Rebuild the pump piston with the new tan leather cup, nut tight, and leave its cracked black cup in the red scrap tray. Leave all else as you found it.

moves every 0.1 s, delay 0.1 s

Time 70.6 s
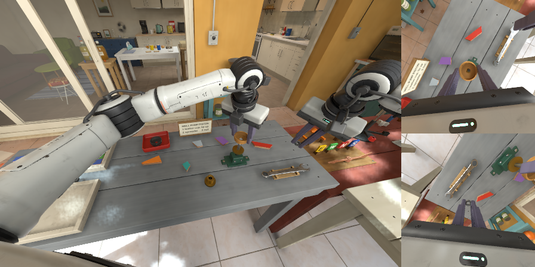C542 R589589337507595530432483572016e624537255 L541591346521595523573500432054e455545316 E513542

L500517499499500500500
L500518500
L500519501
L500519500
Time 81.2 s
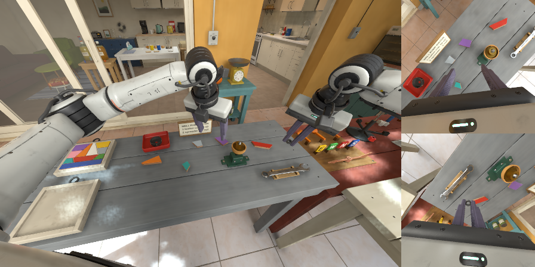C542 R579588339506597524425489565016e619536261 L508585346515595528588500453080e430545316 E513542

R450496509491486499500 L445498500499489501500
R450498509491486500500 L445500500500489501500
R451499510492485500500 L445500500500490500500
R453502509493485501500 L445500500500490500500
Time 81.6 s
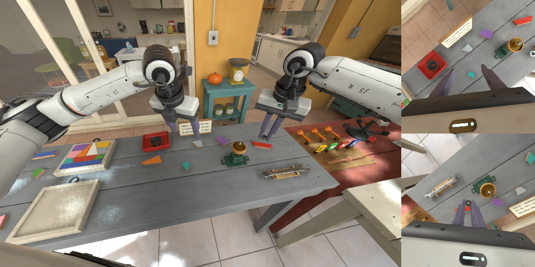C542 R557587343503599511412497548016e603533276 L484584346510595531595500468080e411545310 E513542

R458505507493486501500 L445500500500489501500
R470509505494489501500 L446501500500489501500
R483512503496492501500 L447502500501489500500
R493513501498495501500 L450504500501489500500
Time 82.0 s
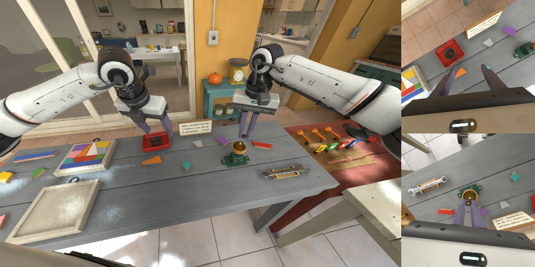C542 R541590346501600501405501530016e586533285 L459585346505594532599500484080e392545299 E513542

R499512500 L456505500501490500500
R501507500 L470506499500492500500
L483505500500495501500
L493503501500497501500
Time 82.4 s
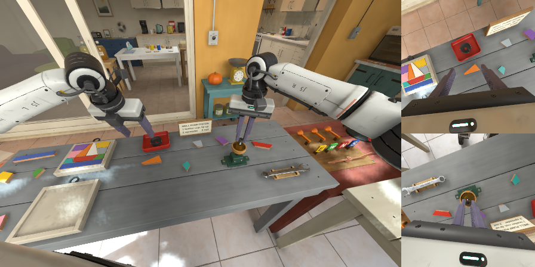C542 R540594346500600500404500527016e584536286 L443587346501594534600500498080e380545287 E513542

hold
L500500500
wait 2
R500503500
R500506500499501500500
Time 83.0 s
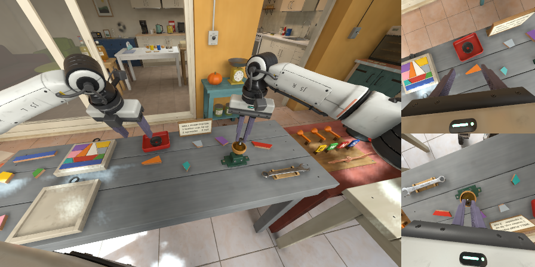C542 R540594346500600500404500527016e584536286 L442587346500594534600501500080e379545286 E513542

R501507500
R500506500
R500504500
hold
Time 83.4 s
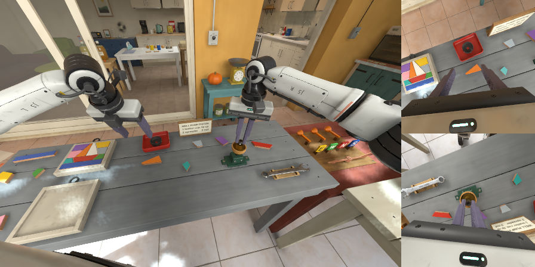C542 R540596346500600500404500528016e584537286 L442587346500594534600501499080e379545286 E513542

hold
R500500500500522501500
R500500500500545501500
R500500500500553501500
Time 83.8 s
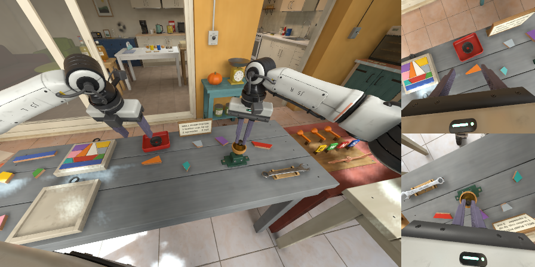C542 R540597346500600500406500533016e584537286 L442587346500594534600501499080e379545286 E513542

R499500500500554501500
R499500501500553501500
R499500501500553500500
R498500501500554500500
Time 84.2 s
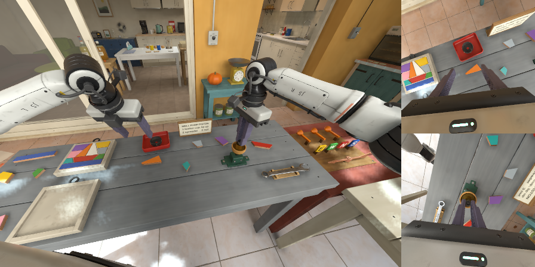C542 R541597346500600500468500595016e584538286 L442587346500594534600501499080e379545287 E513542

R498500502500554500500
R498500503501553500500
R498500503501553500500
R499500504501554500500
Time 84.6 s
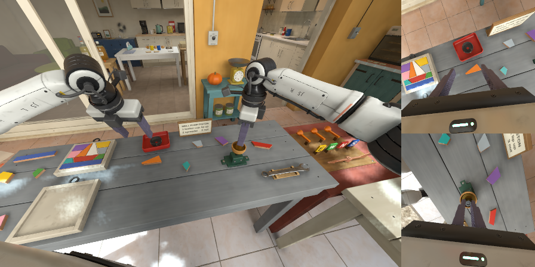C542 R541597346500600499539501592016e584538286 L442587346500594534600501499080e379545287 E513542

R499500504501554500500
R499500504502554500500e500505500 Le500499500
R500500505502554500500
R500500505501554500500
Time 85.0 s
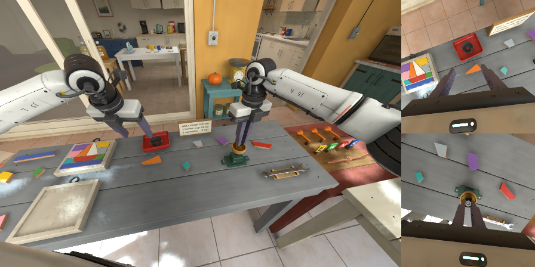C542 R540597345500600499597501524016e584539286 L442587346500594534600501499080e379545287 E513542

R501500505501554499500
R501500505501554499500
R502500505501554499500
R502500505501554499500
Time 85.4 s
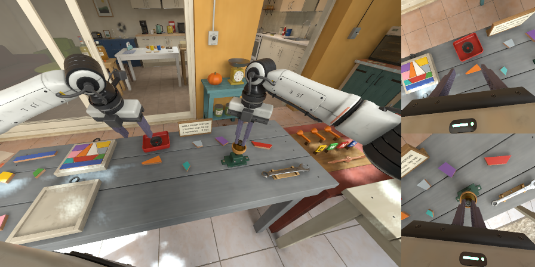C542 R540597346499600499584500445016e584540286 L442587346500594534600501499080e379545287 E513542

R503500504501554498500
R503500504501554498500
R503500503500554498500
R503500503500553499500
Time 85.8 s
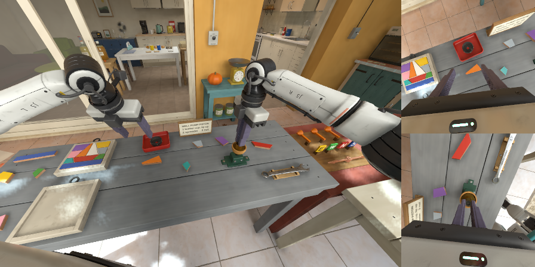C542 R540597346499600499516499401016e584541286 L442587346500594534600501499080e380545286 E513542

R503500502501550499511
R503500502500531499500
R503500501500511499500
hold
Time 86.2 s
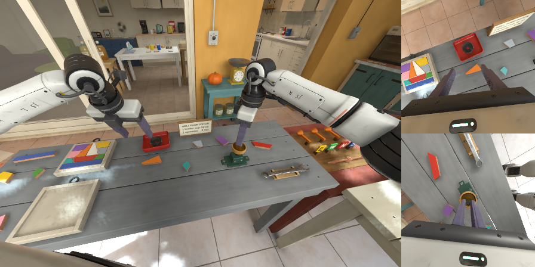C542 R540597346499600499452499413016e584541286 L442587346500594534600501499080e379545286 E513542

hold
hold
R500500500500496500500
R500500500500477500500
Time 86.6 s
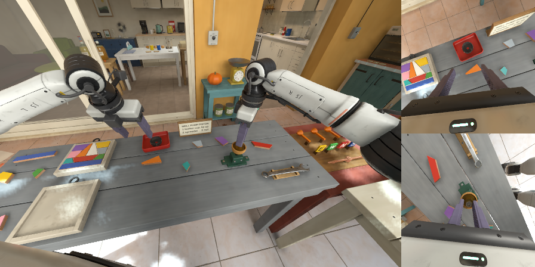C542 R540597346500600500450500414027e584541286 L442587346500594534600501499080e379544286 E513542

R500500500500457500500
R500500500500449500500
R500500500500448500500
R500500500500448500500
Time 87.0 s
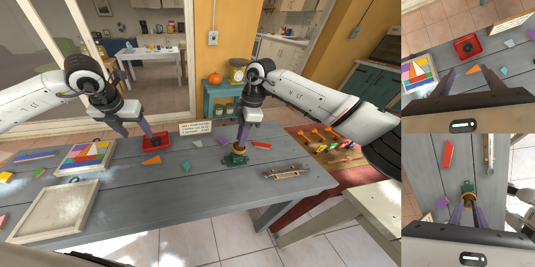C542 R540597346500600500502500400027e584540286 L442587346500594534600501499080e379544286 E513542

R500500500500448500500
R500500500500448500500
R500500501500448500500
R500500501500448500500
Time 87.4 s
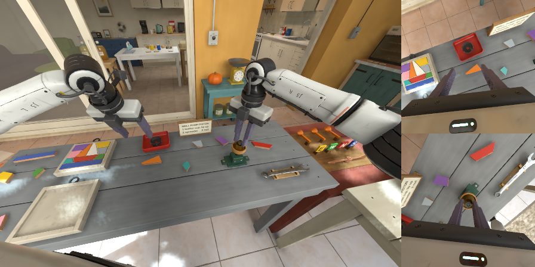C542 R540597346500600500573500432027e584540286 L442587346500594534600501499080e379544286 E513542

R500500500500448500500
R500500500500448500500
R500500500500448501500
R500500500500447501500
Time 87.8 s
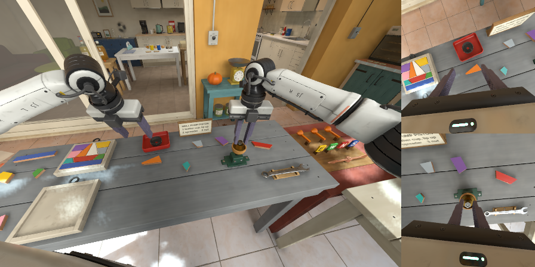C542 R540597346501600500600499505027e584539286 L442587346500594534600501499080e379544286 E513542

R500500500500447500500
R500500500500448500500
R500500500500448500500
R500500500500448500500
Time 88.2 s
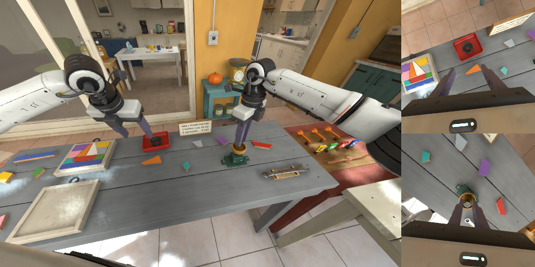C542 R540597346500600500565500576027e584538286 L442587346500594534600501499080e379544286 E513542

R500500500500448500500
R500500500500448500500
R500500500500448500500
R500500500500448500500
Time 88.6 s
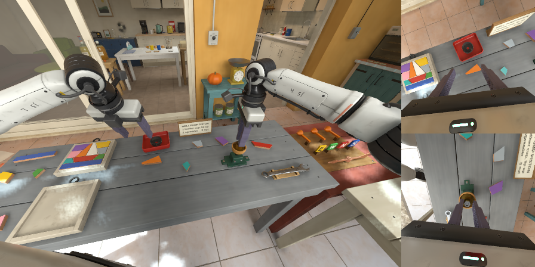C542 R540597346500600500501500600027e584538286 L442587346500594534600501499080e379544286 E513542

R500500500500448500500
R500500500500447500500
R500500500500447500500
R500500500500448500500
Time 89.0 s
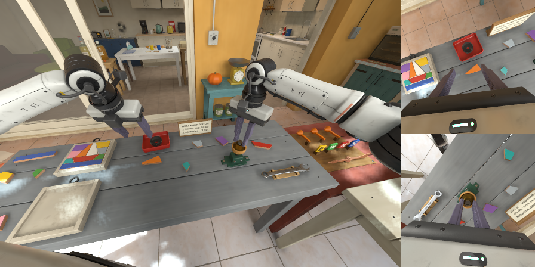C542 R540597346500600500421500562027e585537286 L442587346500594534600501499080e379544286 E513542

R500500500500452500500
R500500500500470500500
hold
hold
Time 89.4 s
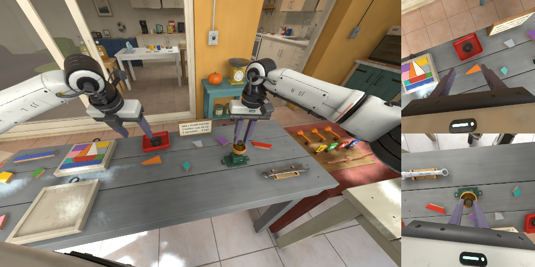C542 R540597346500600500400500501027e585537286 L442587346500594534600501499080e379544286 E513542

R500500500500500500485
hold
hold
hold
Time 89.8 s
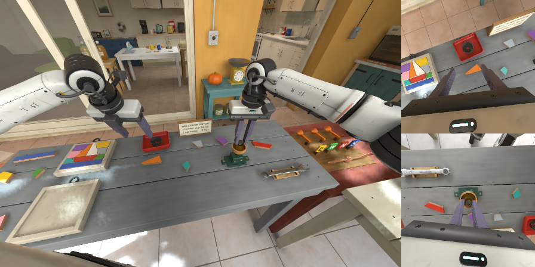C542 R540597346499600500400499500016e585537286 L442587346500594534600501499080e379544286 E513542

hold
hold
R501500500500500499495
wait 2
R501500500500523500500
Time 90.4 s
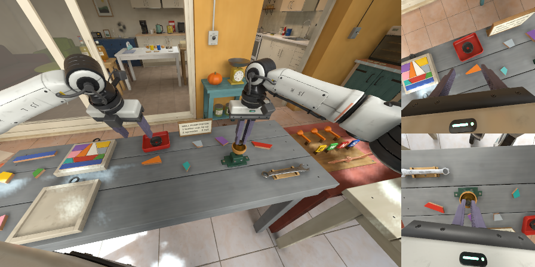C542 R540597346500600500400500500016e584537286 L442588346500594534600501499080e379544286 E513542

R501500500500545500500
R500500500500551500500
R500500500500552500500
R499500500500552500500
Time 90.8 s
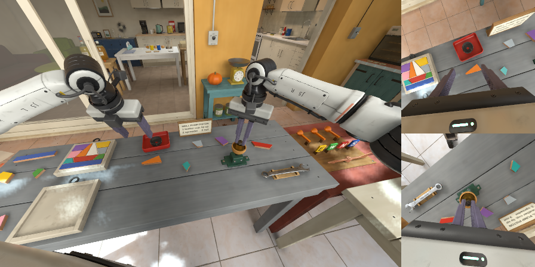C542 R541597346500600500420500559016e585537286 L442587346500594534600501499080e379544286 E513542

R499500500500552500500
R499500501500552500500
R498500501500552500500
R498500502500553500500e499504501
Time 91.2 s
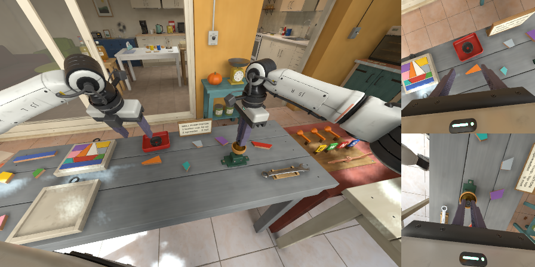C542 R541597346500600500487500599016e585537286 L442587346500594534600501499080e379545287 E513542

R498500502500553501500
R498500503501552501500
R498500503501552500500
R499500504501552500500
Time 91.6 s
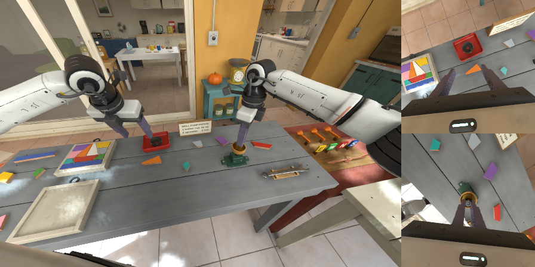C542 R541598346500600499563501578016e584539286 L442588346500594534600501499080e379545287 E513542

R499500504501552500500
R499500505502553500500
R500500505502553499500
R500500505501552499500
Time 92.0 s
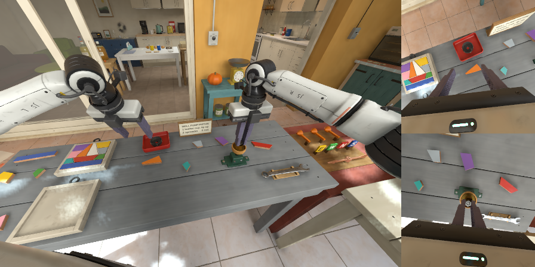C542 R540598345500600499600500509016e584539286 L442588346500594534600501499080e379545287 E513542

R501500505502552499500
R501500505502553499500
R502500505501553499500
R502500505501553499500
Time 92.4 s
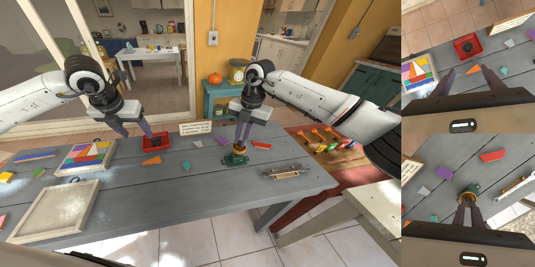C542 R540598346500600499575499434016e584540286 L442588346500594534600501499080e379545287 E513542

R503500504501553499500
R503500504501552499500
R503500503501552499500
R503500503501553499500e500504500
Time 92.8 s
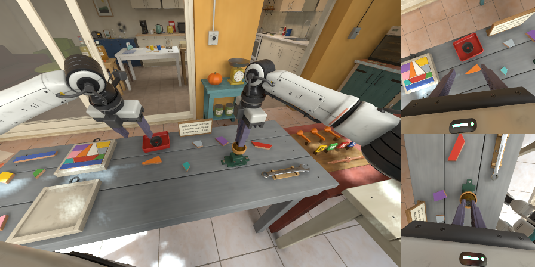C542 R540598346499600499515499401016e584541286 L442588346500594534600501499080e380545286 E513542

R503500502500549499511
R503500502500530499500
R503500501500511499500
hold
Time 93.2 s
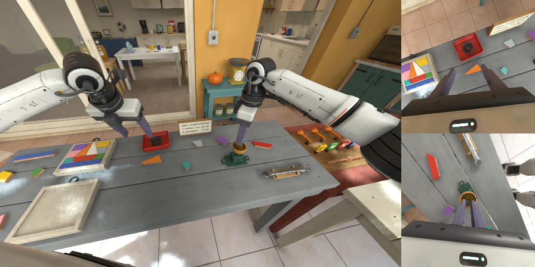C542 R540597346499600500450499413025e584541286 L442587346500594534600501499080e380544287 E513542

R501500500500496499500
R500499500500477499500
R499499500500457500500
R499500500500449500500
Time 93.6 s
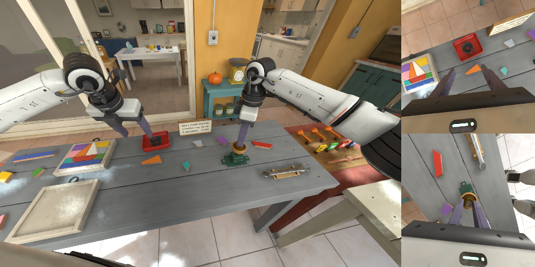C542 R541597346500600500463500407027e584541286 L442587346500594534600501499080e380544286 E513542

R500501500500448500500
R500500500500448500500
R501500500500448500500
R500500500500448500500
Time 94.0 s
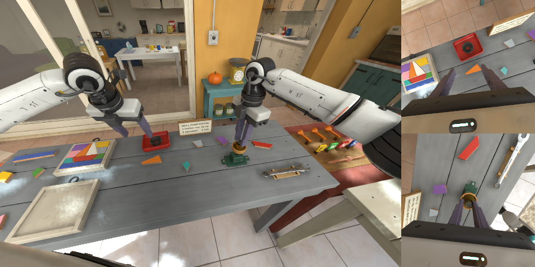C542 R540597346500600500549500413027e584540286 L442587346500594534600501499080e380544286 E513542

R500500500500448500500
R500500500500447500500
R500500500500447501500
R500500501500448501500
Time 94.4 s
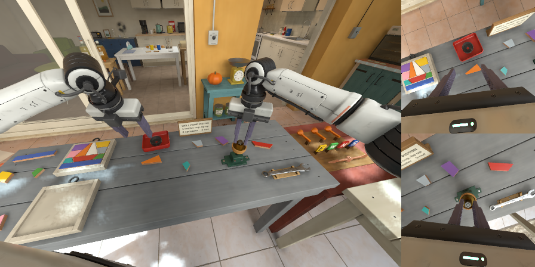C542 R540597346501600500594499466027e584539286 L442587346500594534600501499080e380544286 E513542

R500500501500448500500
R500500500500448500500
R500500500500448500500
R500500500500448500500
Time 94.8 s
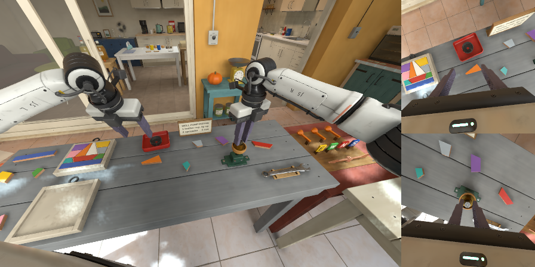C542 R540597346500600500585500553027e584538286 L442587346500594534600501499080e380544286 E513542

R500500500500448500500
R500500500500448500500
R500500499500448500500
R500500499500447500500
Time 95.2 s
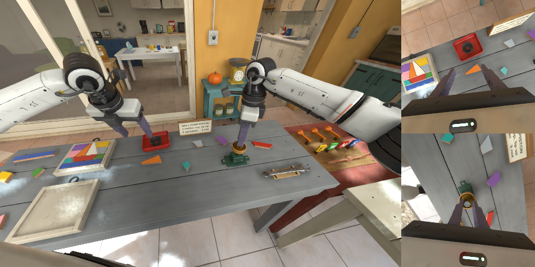C542 R540597346500600500521500598027e584538286 L442587346500594534600501499080e380544286 E513542

R500500500500447500500
R500500500500448500500
R500500500500448500500
R500500500500448500500
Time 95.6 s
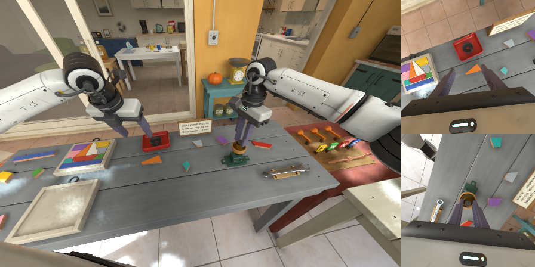C542 R540597346500600500444500583027e585537286 L442587346500594534600501499080e380544286 E513542

R500500500500448500500
R500500500500448500500
R500500500500451500500
R500500500500470500500
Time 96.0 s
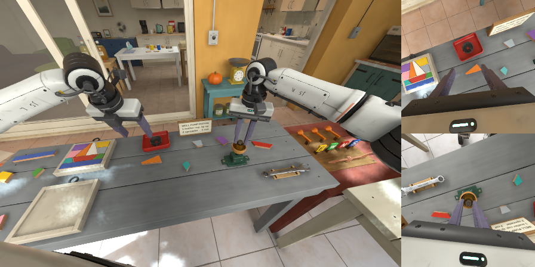C542 R540597346500600500402500517027e585537286 L442587346500594534600501499080e380544286 E513542

R499500500500490500500
hold
R500500500500500500485
hold
hold
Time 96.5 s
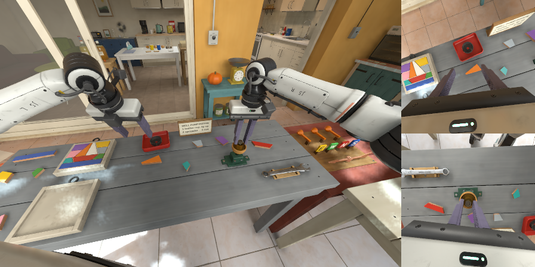C542 R540597346500600500400500499027e585537286 L442587346500594534600501499080e380544286 E513542

hold
hold
hold
R501500500500500499495
hold
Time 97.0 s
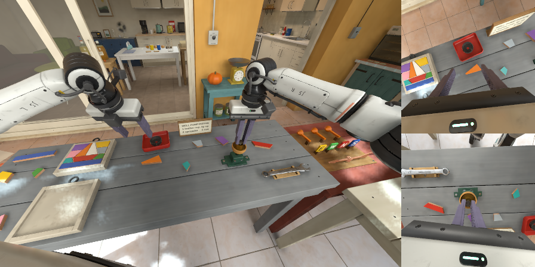C542 R540597346499600500400499500016e585537286 L442587346500594534600501499080e380544286 E513542

hold
R501500500500523500500
R501500500500545500500
R500500500500552500500
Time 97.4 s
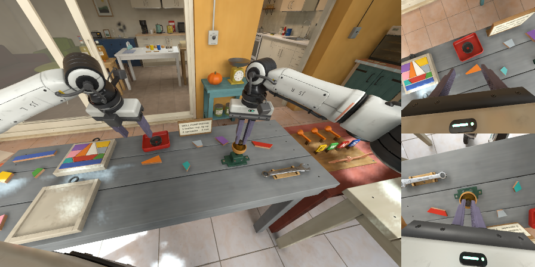C542 R540597346499600500403500524016e585537286 L442587346500594534600501499080e380544286 E513542

R500500501500552500500
R500500501500552500500
R500500501500552500500
R499500501500552500500
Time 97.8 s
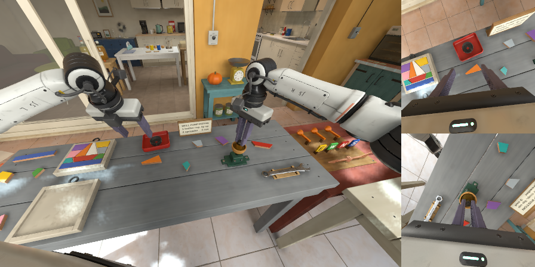C542 R541597346500600500449500586016e585537286 L442587346500594534600501499080e379544287 E513542

R499500501500552500500
R499500502500552500500
R499500502500553500500
R499500503501553500500
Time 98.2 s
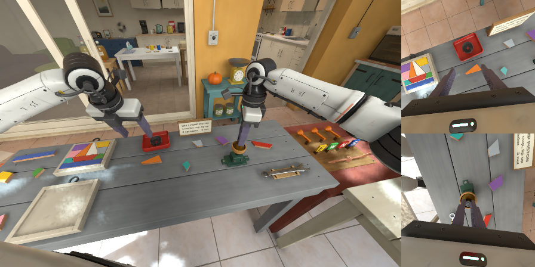C542 R541597346500600499527501596016e585537286 L442587346500594534600501499080e379544287 E513542

R499500503501552500500
R499500503501552500500e499504500 Le501500500
R499500504501552500500
R500500504501552500500
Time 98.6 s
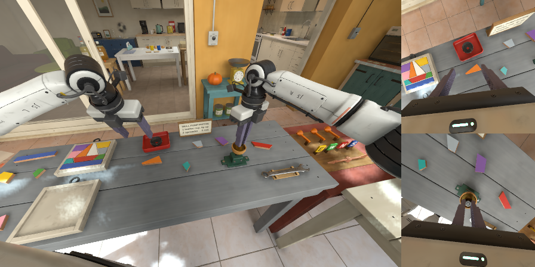C542 R540599346500600499588500547016e585540286 L442588346500594534600501499080e380546287 E513542

R500500504501553500500
R500500504501553499500
R501500504501553499500
R501500504501552499500
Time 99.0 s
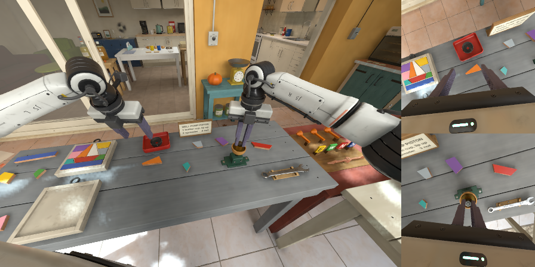C542 R540599346500600499595500469016e584541286 L442588346500594534600501499080e380546287 E513542

R502500504501552499500
R502500504501553499500
R502500504501553499500
R502500503501552499500
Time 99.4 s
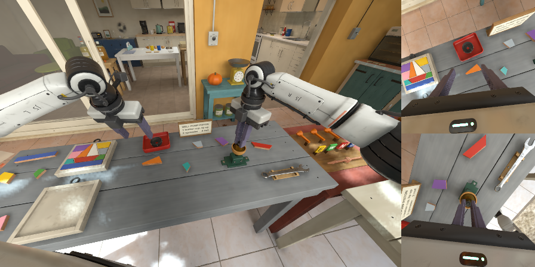C542 R540599346499600499544500410016e584542286 L442588346500594534600501499080e380546287 E513542

R502500503501552499500
R503500503500553499500
R503500502500549499511
R503500502500530499500
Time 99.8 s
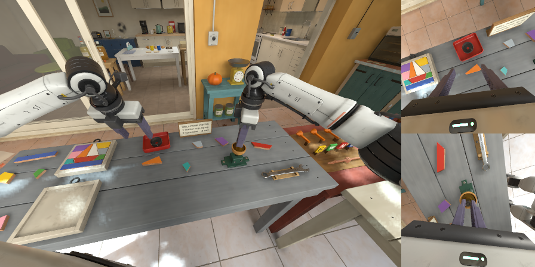C542 R540599346499600500475499403016e584542286 L442588346500594534600501499080e380546286 E513542

R502500502500510499500
R502500501500502499500
hold
R500499500
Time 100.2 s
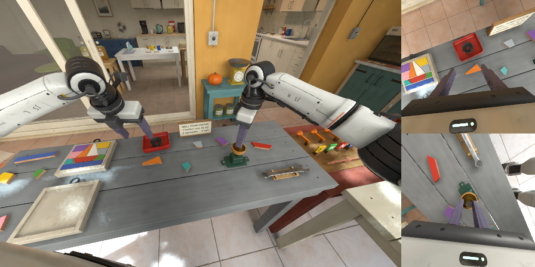C542 R540599346500600500450500414027e584543286 L442589346500594534600501499080e380546286 E513542

R500499500500496500500
R500500500500477500500
R500501500500458500500
R500500500500450500500
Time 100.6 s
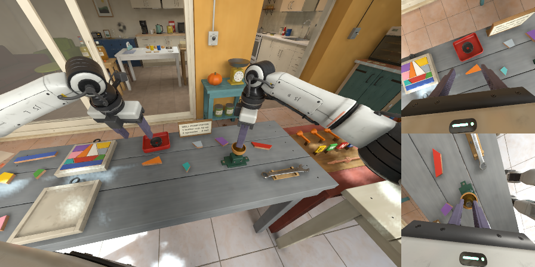C542 R540599346500600500472500404027e584542286 L442589346500594534600501499080e380546286 E513542

R500500500500448500500
R500500500500447500500
R500500500500447500500
R500500500500448500500
